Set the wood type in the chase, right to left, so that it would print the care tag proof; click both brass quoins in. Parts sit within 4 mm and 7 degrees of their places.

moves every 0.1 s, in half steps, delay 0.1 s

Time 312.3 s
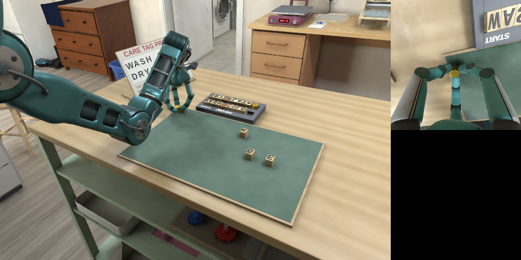C534 R478616463500600500525500403018t500482653i513508651m484509653e452594400

R503462501
R514468496
R534478490498504501500
R567484486497508502500i498499499m506497497
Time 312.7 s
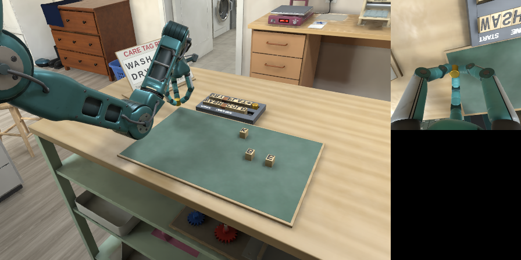C534 R480610463500600500525500403018t500482653i513507651m484509653e454591402

R597484485497512502500t500505498i497499499m507496497
R615490479498514501500
R620498473498516501500
R619502467500516500500m506497497
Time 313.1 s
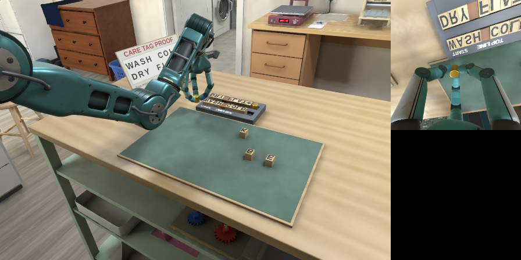C534 R498607460498600498517498402017t500482653i513507651m484509653e465583401

R615502464502516499500
R611504462502518499500
R600506464502516496500
R580508470502514496500
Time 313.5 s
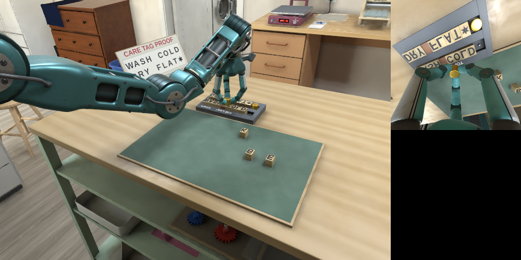C534 R523608452497600498504498400017t500482653i512507651m484509652e478573397

R558508479502510496500
R536506489502506496500
R521506496502504496500
hold
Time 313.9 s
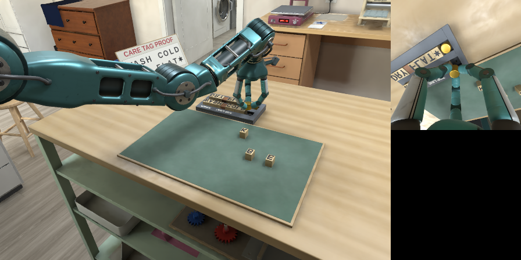C534 R537609447499600500497500400017t500482653i512507651m484509652e484567393

R503502501
R500502500
hold
hold
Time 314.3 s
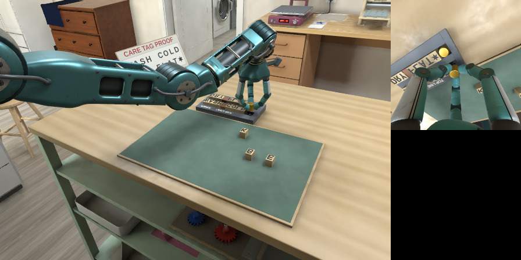C534 R539610447500600500496500400017t500482653i512507651m484509652e484566393

hold
R498500501i497500499m506497498
R498504501i497500499m506497498
R498506501i497500499m506497498
R500510500i497500499
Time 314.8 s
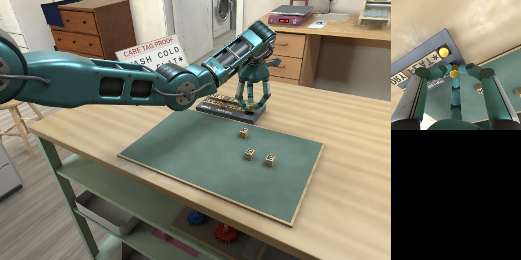C534 R538611447500600500496500400017t500482653i512507651m484509653e484567393

R500510500i497500499
R500510500i497500499m506497497
R500510500i497500499m506497497
R500510500i497500499m506497497
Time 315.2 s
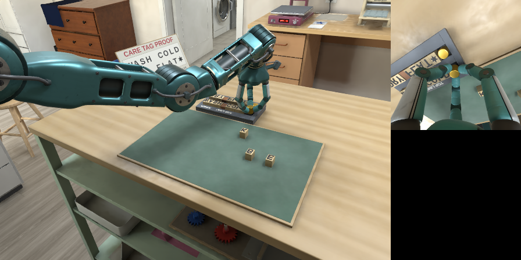C534 R538613447500600500496500400017t500482653i512507651m484509653e484567393

R500510500i497500499
R500508500i497500499
R500506500i497500499
Ri497500499
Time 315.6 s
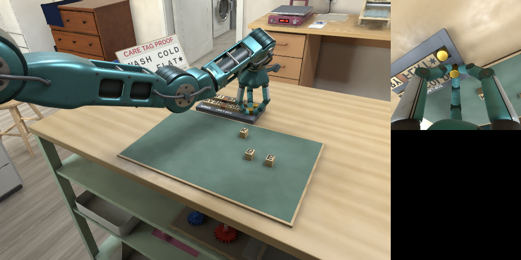C534 R538615447500600500496500400017t500482653i512507651m484509653e483568393

Ri497500499
Ri497500499
Ri497500499
Rt500503499i498500499m503499499
Rt500499500i499500500m501500500
Ri501501500m499500500
Rt500498500i502501500m498501500
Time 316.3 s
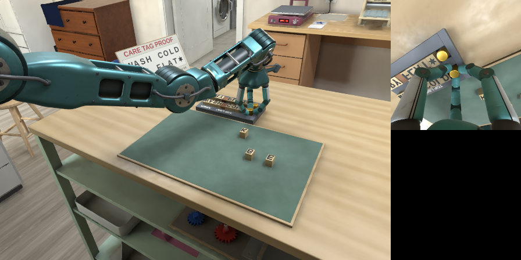C534 R538615447500600500496500400018t500481653i513507651m484509653e483568393

Rt500498500i503501500m498501500
Rt500497500i503502500m497502500
hold
hold
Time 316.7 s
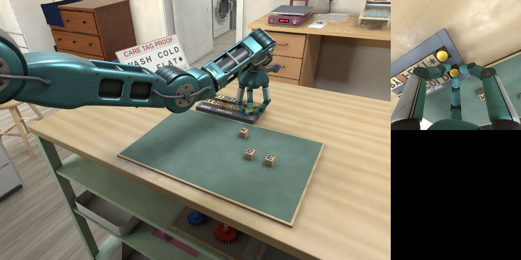C534 R538615447500600500496500400023t500478653i515509651m482511653e483568393

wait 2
R500498500
R500492500
R498482501i501501501
R496476500i502501501
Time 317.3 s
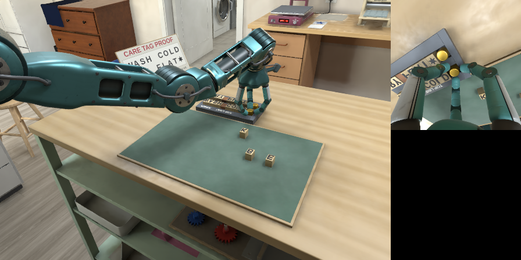C534 R538615447500600500496500400027t500477653i516509651m480511653e483568393

R496480500i503501501
R498490501
hold
hold
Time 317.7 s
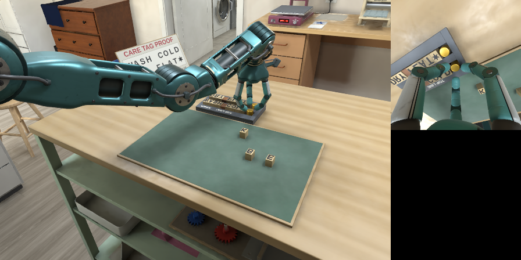C534 R538611447500600500496500400028t500477653i519511652m480511653e484567393

Rt500506500i496498501m505497500
hold
Rt500506500i496497500m505497500
Rt500506499i494497499m505497499
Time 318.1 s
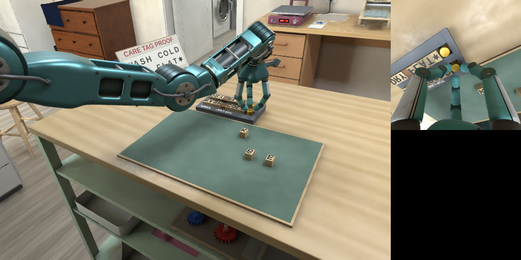C534 R538611447500600500496500400020t500482653i516509653m484509653e484567393

Rt500506500i495497500m505497500
Rt500506500i495497500m505497500
Rt500505500i495497500m504497500
Rt500506500i495497500m505497500
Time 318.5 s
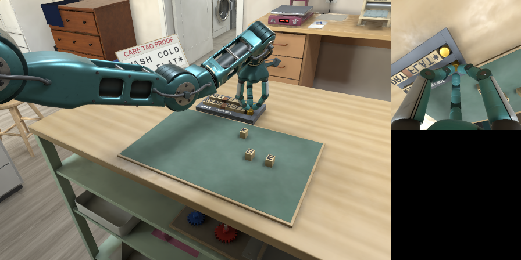C534 R538611447500600500496500400007t500489653i510506653m489506653e484567393

Rt500506500i495497500m505497500
Ri495497500m505497500
R500502500t500505497i493496496m506496496
R500508500t500505497i494496497m506497497
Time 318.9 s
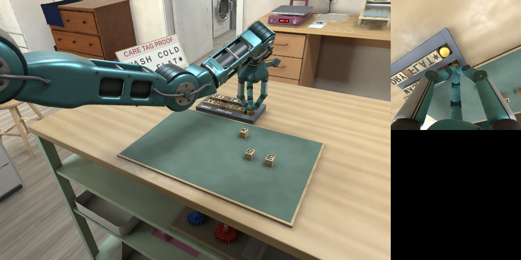C534 R538611447500600500496500400000t500493654i507504654m492504654e484567393

R499512498
R500514500t500506497i493496496m507496496
R500516500m507496496
R498522501
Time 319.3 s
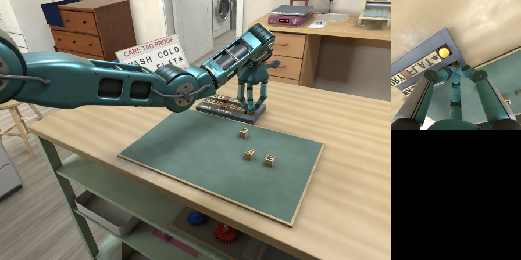C534 R538612447500600501496501400000t500493653i507504653m493504653e483568393

R498526501498500501500t500510495i488493493m511493493
R498530501t500514493i483490490m516491490
R500530500m516490490
hold
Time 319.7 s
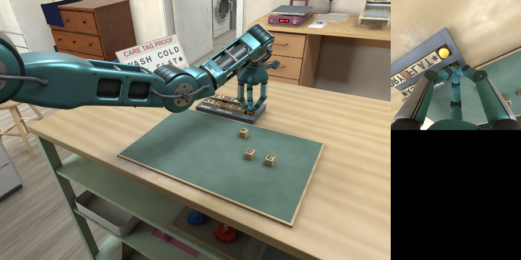C534 R538612447501600501496501400000t500494653i506504653m494504653e483568393

hold
R498512501
R499498503497502502500
R504492507498508501500
R509490513502516499500t500512493i485491490m515492491
